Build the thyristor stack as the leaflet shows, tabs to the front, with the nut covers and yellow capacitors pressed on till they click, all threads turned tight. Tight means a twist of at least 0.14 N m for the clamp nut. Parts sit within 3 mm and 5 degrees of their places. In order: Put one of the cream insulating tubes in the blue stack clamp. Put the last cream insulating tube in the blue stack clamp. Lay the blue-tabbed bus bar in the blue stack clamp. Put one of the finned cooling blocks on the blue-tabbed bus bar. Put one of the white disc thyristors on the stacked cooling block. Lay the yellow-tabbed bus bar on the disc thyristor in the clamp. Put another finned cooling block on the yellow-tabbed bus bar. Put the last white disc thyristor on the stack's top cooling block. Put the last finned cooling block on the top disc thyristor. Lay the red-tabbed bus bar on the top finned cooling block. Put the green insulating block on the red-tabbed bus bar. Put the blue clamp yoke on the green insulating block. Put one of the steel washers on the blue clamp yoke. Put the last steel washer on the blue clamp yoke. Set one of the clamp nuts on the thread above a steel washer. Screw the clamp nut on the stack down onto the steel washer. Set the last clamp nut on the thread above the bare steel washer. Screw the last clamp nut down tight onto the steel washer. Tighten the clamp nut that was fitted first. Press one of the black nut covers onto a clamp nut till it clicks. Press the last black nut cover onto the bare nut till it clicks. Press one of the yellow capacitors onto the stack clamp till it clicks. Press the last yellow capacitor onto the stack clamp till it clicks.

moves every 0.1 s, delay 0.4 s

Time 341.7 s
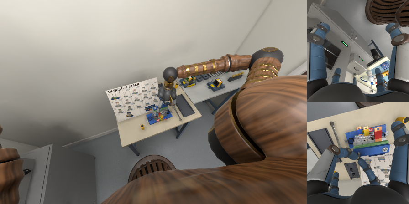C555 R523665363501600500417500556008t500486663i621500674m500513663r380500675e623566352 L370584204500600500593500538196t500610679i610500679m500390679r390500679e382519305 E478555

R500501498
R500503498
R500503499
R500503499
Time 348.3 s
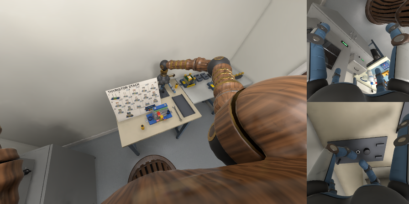C555 R523701437500600500452501412016t500482663i640500663m500518663r354500657e589586369 L370584203500600500593500538196t500610679i610500679m500390679r390500679e382519305 E478555

R501480499
R501503498
R501525499499500500500e487518501
R500535499e485522500
R500531499e486521500
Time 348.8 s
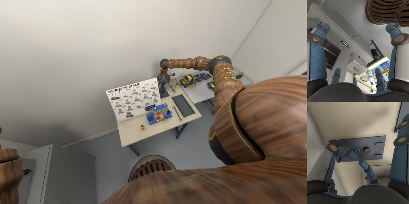C555 R523695438500600501452501412016t500482663i640500663m500518663r354500657e591582368 L370584203500600500593500538196t500610679i610500679m500390679r390500679e382519305 E478555

R500521499e490515499
R501510499
hold
hold
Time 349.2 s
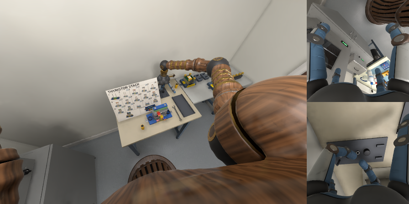C555 R523706438500600499452499412016t500482663i640500663m500518663r354500657e586590368 L370583204500600500593500538196t500610679i610500679m500390679r390500679e382519305 E478555

R500499499
hold
Rt500505500m500495500
hold
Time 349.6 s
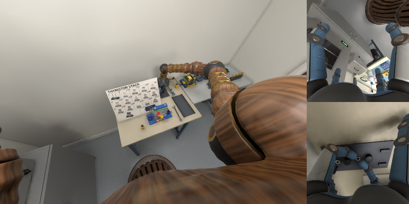C555 R523710438500600500452500412016t500482663i640500663m500518663r354500657e586592368 L370584203500600500593500538196t500610679i610500679m500390679r390500679e382519305 E478555

Rt500505500m500495500
Rt500500499m500499499
Rt500502497i504500497m500496496r504500504
Ri499500500m500495495r507500506
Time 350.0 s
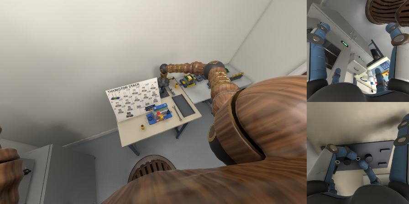C555 R523710438500600500452500412011t500485663i640500663m500516663r354500657e586592368 L370584204500600500593500538196t500610679i610500679m500390679r390500679e382519305 E478555

Ri497500503m500496497r507500506
Ri494500505m500497499r508500506
Ri492500506r508500506
Rt500502499i494500504r508500506
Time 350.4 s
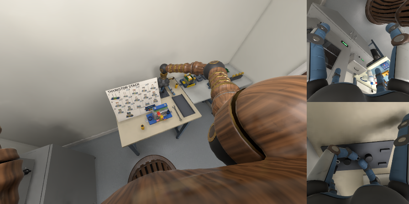C555 R523710438500600500452500412008t500486662i641500662m500514662r355500659e586592368 L370584204500600500593500538196t500610679i610500679m500390679r390500679e382519305 E478555

Ri497500502r508500505
R500496499i496500502r506500504
R500490499i495500503r505500503
R500479499t500503499i494500504m500496498r506500503
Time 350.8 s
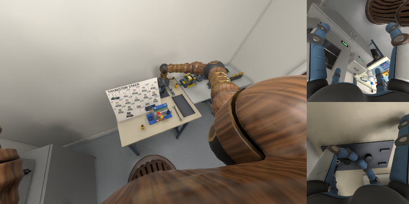C555 R523710438500600500452500412007t500486662i634500668m500513661r365500667e586592368 L370584204500600500593500538196t500610679i610500679m500390679r390500679e382519305 E478555

R501465498i493500504m500496497r505500503e506480503
R501453499i494500503r506500503e510472502
R500446499t500503498m499495497r506500503e508470503
R500444499i495500502e507470502
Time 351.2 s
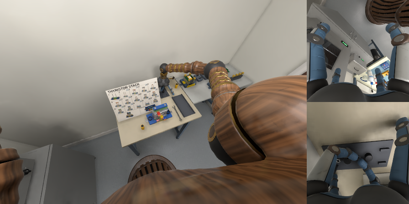C555 R523708438500600500452500412007t500487662i628500671m500513662r373500672e587589368 L370584204500600500593500538196t500610679i610500679m500390679r390500679e382519305 E478555

R500443499i495500502r504500502e508470500
R499444498499496500500t500504498i495500502m500495497r503500501e507471499
R499444496499490500500e504470500
R498445491499486500500e506470498 Le503503504
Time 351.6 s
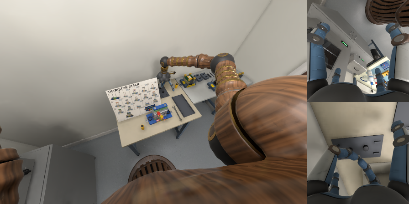C555 R523687438500600501452501412006t500487662i621500674m500513662r380500675e593576369 L370584203500600500593500538196t500610679i610500679m500390679r390500679e382519305 E478555

R496447483499484500500e509471495
R494452474499484500500e511473493
R491456466500483500500e510474493
R490465459499483500500e509478493
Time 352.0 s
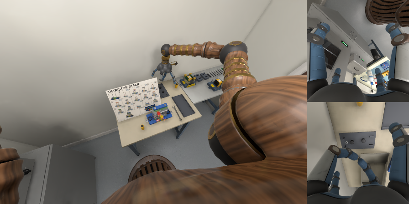C555 R523664436500600500461500408006t500487663i616500676m500513663r384500677e598562367 L370584204500600500593500538196t500610679i610500679m500390679r390500679e382520305 E478555

R489471453499483500500e509483493
R488479450499484500500e509487493
R487485447499484500500e507489494
R486490446499483500500e504492496
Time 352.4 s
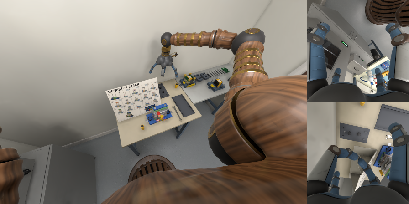C555 R520643425500600501485501401006t500487663i616500677m500513663r384500677e604549364 L370583204500600500593500538196t500610679i610500679m500390679r390500679e382519305 E478555

R486494445499483500500e503494497
R487498445498483500500e501498499
R486501445498483500500e497501502
R486507446499483500500e495504504
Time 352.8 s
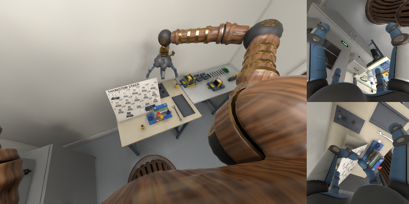C555 R515635403500600501510501401006t500487663i616500677m500513663r384500677e609543360 L370584204500600500593500538196t500610679i610500679m500390679r390500679e382519305 E478555

R487514447499484500500e491508507
R488523451499484500500e491513509
R489531456499483500500e486519512
R492539465499483500500e486526512
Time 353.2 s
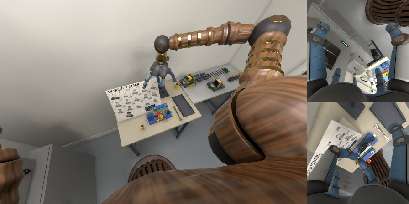C555 R509635380501600501535501406006t500487663i616500677m500513663r384500677e608541360 L370584204500600500593500538196t500610679i610500679m500390679r390500679e382520305 E478555

R495545475499484500500e487529511
R497544484499486501500
R498534492500489501500
R501521497500494500500
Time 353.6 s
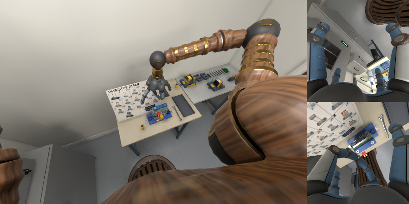C555 R504646360501600501558500418006t500487663i616500677m500513663r384500677e603549364 L370584204500600500593500538196t500610679i610500679m500390679r390500679e382520306 E478555

R501508498500498500500
hold
hold
hold
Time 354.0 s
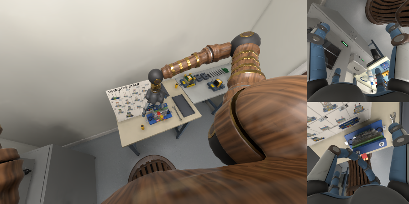C555 R503663354501600500572499431006t500487663i616500677m500513663r384500677e600559367 L370584204500600500593500538196t500610679i610500679m500390679r390500679e382520305 E478555

hold
hold
R501499499
hold
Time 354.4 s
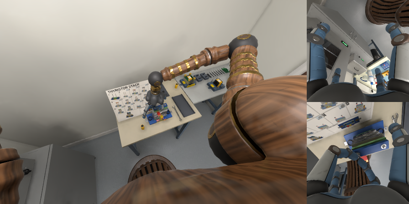C555 R503664355501600500573500431006t500487663i616500677m500513663r384500677e600559367 L370584204500600500593500538196t500610679i610500679m500390679r390500679e382520305 E478555

R501499499
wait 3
R500500499
R499501498
R499503498
R500504498
R501504499
R501503499
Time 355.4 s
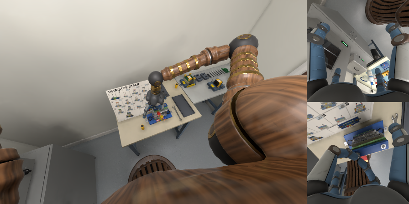C555 R503664355501600500573500431006t500487663i616500677m500513663r384500677e600559367 L370584204500600500593500538196t500610679i610500679m500390679r390500679e382520305 E478555

R500503499
R500499499
hold
Rt500505497m499494497r501500500
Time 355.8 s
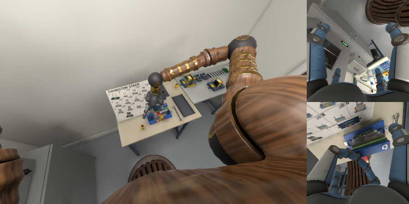C555 R503666354501600500573500431006t500487663i616500677m500513663r384500677e600560367 L370584204500600500593500538196t500610679i610500679m500390679r390500679e382520305 E478555

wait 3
R501500499
R502500500500503501500t500507494i502500499m499491493r497500499
R502500500500520501500t500510491m499486489
R502500499500538500500i501500500r498500500
R502500499500546500500t500511491i499500501m500485489r501500500
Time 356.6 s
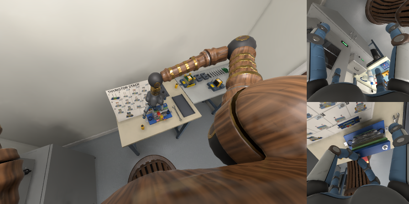C555 R503666354501600500573500431006t500488663i616500677m500513663r385500677e600560367 L370584204500600500593500538196t500610679i610500679m500390679r390500679e382520305 E478555

R501500499501548500500r502500501e503516498
R501500499501548500500
R502500498500547500500
R502500498500548500500
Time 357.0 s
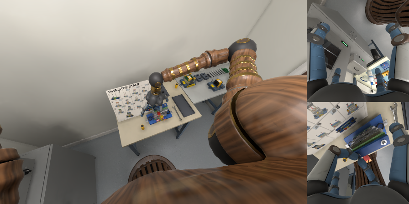C555 R503666355500600500542500409006t500487663i618500676m500513663r382500676e603566365 L370584204500600500593500538196t500610679i610500679m500390679r390500679e382520305 E478555

R501500498500549500500e501518497
R501500498500549500500
R501500498500549500500
R501500498500549500500
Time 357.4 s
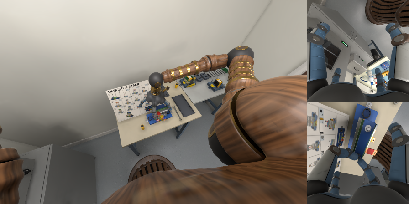C555 R503666355500600500471500404006t500488663i616500677m499513663r384500677e605574364 L370584204500600500593500538196t500610679i610500679m500390679r390500679e382519305 E478555

R501500498500550500500
R501500498500550499500e499523495
R501500498500549499500
R500500498501549500500
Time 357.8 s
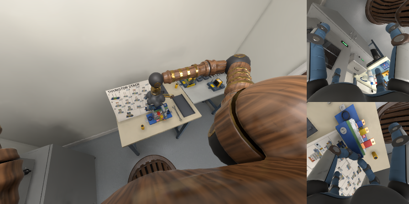C555 R503666355500600500413500450006t500488663i616500677m499513663r384500677e606583361 L370584204500600500593500538196t500610679i610500679m500390679r390500679e382519305 E478555

R500500498501550500500e499524493
R500500498500550500500
R500500498500549500500
R500500498501549500500e497525491
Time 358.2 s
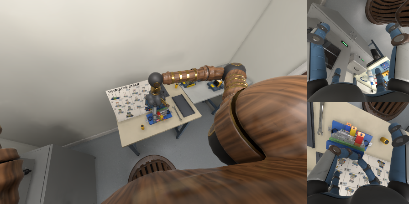C555 R504666355501600500403501523006t500488663i616500677m499513663r384500677e607593358 L370584204500600500593500538196t500610679i610500679m500390679r390500679e382520305 E478555

R500500498501550500500
R500501498500550500500
R500501498500550500500e494527489
R500500499500551500500
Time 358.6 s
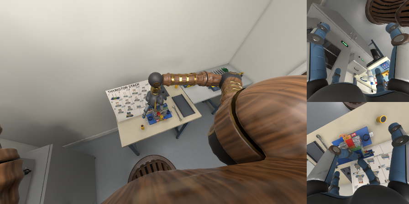C555 R503666355501600500445501583006t500488663i616500677m499513663r384500677e606604354 L370584204500600500593500538196t500610679i610500679m500390679r390500679e382520305 E478555

R500500499501552500500
R500501499501551500500e491530484
R500501499500536500500
R500500499500515500500
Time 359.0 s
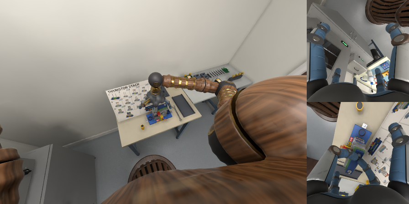C555 R503666355501600499518500598006t500488663i616500677m500513663r384500677e605616349 L370584204500600500593500538196t500610679i610500679m500390679r390500679e382520305 E478555

hold
hold
Rt500510492i499500500m501486490e501493505
R500499499500498500500t500504497m500493496e503484510
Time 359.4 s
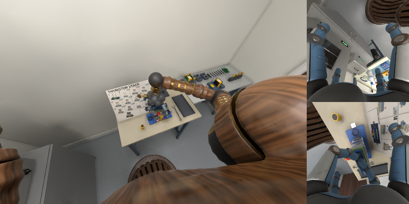C555 R503666355500600499572500569006t500488663i616500677m500513663r384500677e602625344 L370584204500600500593500538196t500610679i610500679m500390679r390500679e382520306 E478555

R500499499500487500500t500499500i501500500m501500500e506474515
R500499499500475500500i501500500m500501500
R500499499500469500500t500498500m500502500e503478512
R501499499499463501500t500497500m500503500
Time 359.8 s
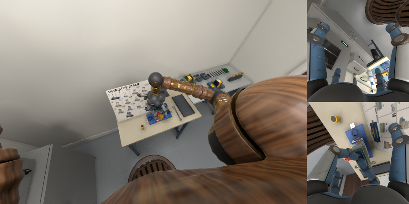C555 R503666355501600499572500570006t500488663i615500677m499513664r384500677e603622346 L370584204500600500593500538196t500610679i610500679m500390679r390500679e382520306 E478555

R501499499499456501500t500496500i502500499m500504500r498500499
R501500499500452500500i515500492m500503500r485500492e503473512
R500499499500450500500i517500490m500501499r480500489
R500499499499449501500i516500490r480500488
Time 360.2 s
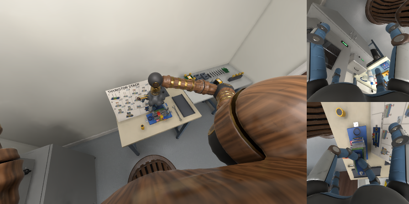C555 R503666355501600500541500591009t500486663i617500677m500515664r384500677e605612351 L370584204500600500593500538196t500610679i610500679m500390679r390500679e382520305 E478555

R500499499499450501500i515500489r485500489e502474510
R501499500499450501500i512500490r490500492
R501499499500451500500i509500493
R500499499500452500500r495500496
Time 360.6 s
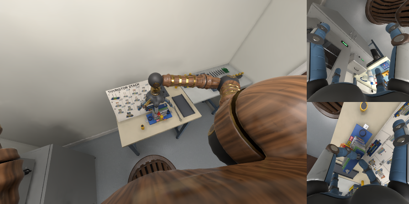C555 R503666355501600500469500595015t500483663i630500669m500517663r368500669e607601356 L370584204500600500593500538196t500610679i610500679m500390679r390500679e382520305 E478555

R500500499499452500500i502500498e497476509
R500499499499452501500r498500498
R501499499500452501500i501500499
R501499499500452500500i503500497
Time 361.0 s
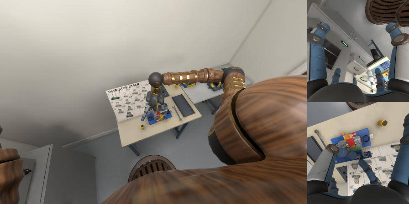C555 R503666355501600500412501548014t500483663i645500658m500517663r356500660e607590359 L370584204500600500593500538196t500610679i610500679m500390679r390500679e382520305 E478555

R500499499500452500500i503500497r497500497e494479507
R500499499499453500500i504500496
R500499499499453500500i503500497
R500499499500452501500i503500497e497482504
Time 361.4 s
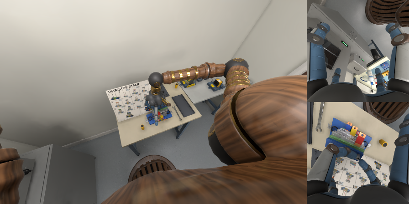C555 R504666355500600500403500476014t500483663i642500661m500517663r356500660e606581362 L370584204500600500593500538196t500610679i610500679m500390679r390500679e382520305 E478555

R501499499500452501500
R501499499500452500500i503500497
R500499499499452500500i503500497
R501500499499452500500i503500497e495482504
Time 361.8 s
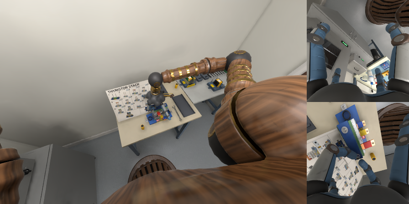C555 R503666355501600499443500418014t500483663i641500662m500517663r356500660e604572364 L370584204500600500593500538196t500610679i610500679m500390679r390500679e382520305 E478555

R500500499500452501500i507500494
R500499499500452501500
R501499499500452500500i508500493
R501499499500452500500i503500497e494484503
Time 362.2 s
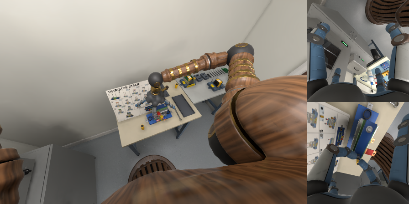C555 R503666355501600499513499401014t500483663i639500664m500517663r357500660e601564366 L370584204500600500593500538196t500610679i610500679m500390679r390500679e382520305 E478555

R500499499499452501500
R500499499499463501500
R501499499500483500500
hold
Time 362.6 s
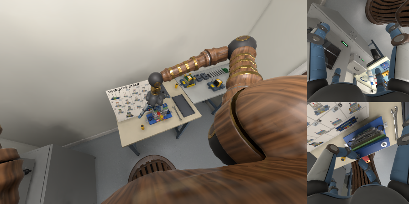C555 R503666355501600500576499435014t500483663i646500657m500517663r357500660e599558367 L370584204500600500593500538196t500610679i610500679m500390679r390500679e382520305 E478555

hold
hold
R500502499500496501500t500506499m500495500r497500498
R500504500501496501500
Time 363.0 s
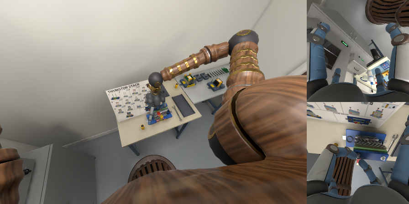C555 R503666355501600499596499473014t500483663i646500657m500517663r357500660e598555367 L370584204500600500593500538196t500610679i610500679m500390679r390500679e382520305 E478555

R501503500501514500500t500505500m500495500e500506500
R501501499501535500500t500500499m501499499
R501501499501546500500t500503498i497500503m501495496r503500502
R501501499500549500500i493500506r506500505e503517499
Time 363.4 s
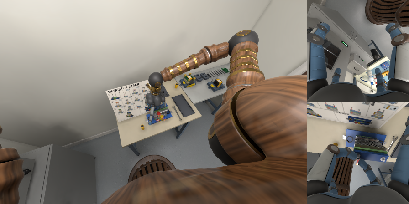C555 R503667355500600500597500476007t500487663i646500657m499514663r355500659e598555367 L370584204500600500593500538196t500610679i610500679m500390679r390500679e382520305 E478555

R500501499500550499500m499495497
R500501499501550499500i496500503r504500504
R500501499501549499500t500503498i496500503r505500504
R500501499501549500500i496500503e502518498
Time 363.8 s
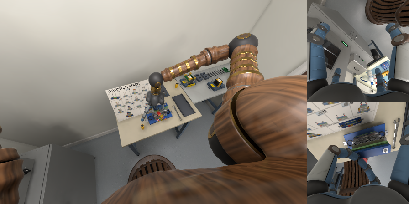C555 R503666355500600500566500425007t500487663i644500660m500514663r357500660e600560367 L370583204500600500593500538196t500610679i610500679m500390679r390500679e382519305 E478555

R500501499501549500500
R500501499500549499500
R500501499500549499500
R500501499501549500500
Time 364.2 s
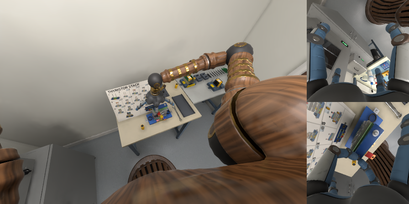C555 R503667355502600501497501400007t500487663i638500664m500514663r363500665e602569366 L370584204500600500593500538196t500610679i610500679m500390679r390500679e382520306 E478555

R500501499501549500500i499500501r501500501e501519496
R500501499501549499500
R500501499500549499500
R500502499500549500500
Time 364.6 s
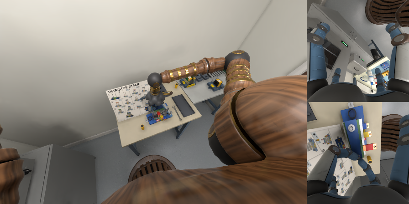C555 R503667355502600500430501428007t500487663i636500666m500514663r364500666e604578364 L370584204500600500593500538196t500610679i610500679m500390679r390500679e382520306 E478555

R500502499501549500500
R500501499501549499500e501521494
R500501499500549499500
R500502499500550500500
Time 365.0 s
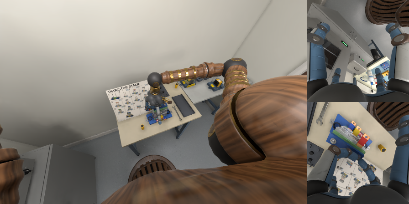C555 R503667355502600498400502495007t500487663i635500666m500514662r365500666e605586361 L370584204500600500593500538196t500610679i610500679m500390679r390500679e382520306 E478555

R500502499501550500500e501525490
R500501499501551499500
R500501499501551499500
R500502499501551500500e499527488
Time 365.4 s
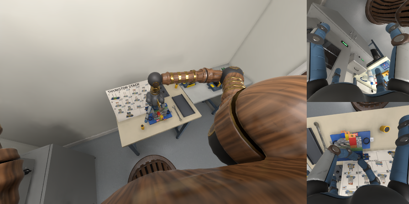C555 R503667355501600497423503564007t500487662i635500666m500513662r365500666e607597358 L370584204500600500593500538196t500610679i610500679m500390679r390500679e382520306 E478555

R500502499501552500500
R501501499500552499500
R501501499500551499500e494528486
R501502499501550499500
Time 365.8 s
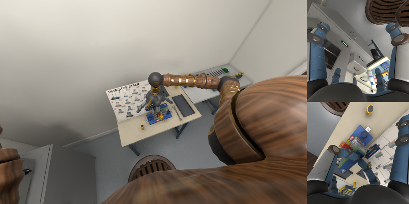C555 R503667355500600498489502599007t500487662i635500666m499513662r365500666e607607353 L370584204500600500593500538196t500610679i610500679m500390679r390500679e382520306 E478555

R500502499501536500500
R500501499501516500500
hold
hold
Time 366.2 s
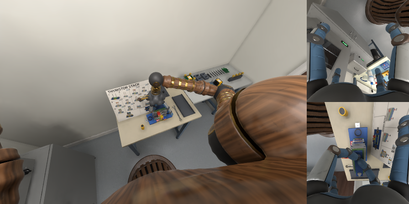C555 R503667355500600498562502579007t500487662i635500666m499513662r365500666e605620346 L370584204500600500593500538196t500610679i610500679m500390679r390500679e382520306 E478555

Rm500496498e502492505
R501500499500497500500t500501499m500498499e504483510
R501500499500486500500t500499500m500501500e506474514
R501500499500474500500
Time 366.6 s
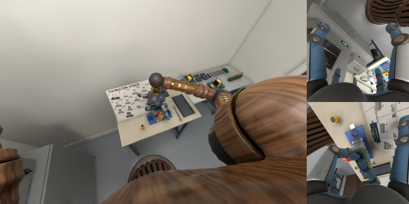C555 R503667355499600499572501569007t500487662i635500666m499513662r365500666e604623345 L370584204500600500593500538196t500610679i610500679m500390679r390500679e382520306 E478555

R501500499500469501500t500498500m500502500e504478510
R501500498499463501500t500497500m500503500
R501500499500455501500
R500500499500451501500e501473512
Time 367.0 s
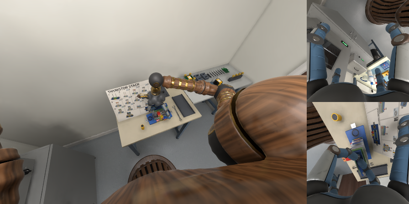C555 R503667355500600499557501582008t500486662i635500666m499514662r365500666e606614350 L370584204500600500593500538196t500610679i610500679m500390679r390500679e382520306 E478555

R500499499500450501500i504500497m501501500r496500497
R500498499500451501500i507500494r493500494
R500499499500451500500i508500493r492500493e499475511
R501499499500451500500t500500501i507500494m500500501r493500494
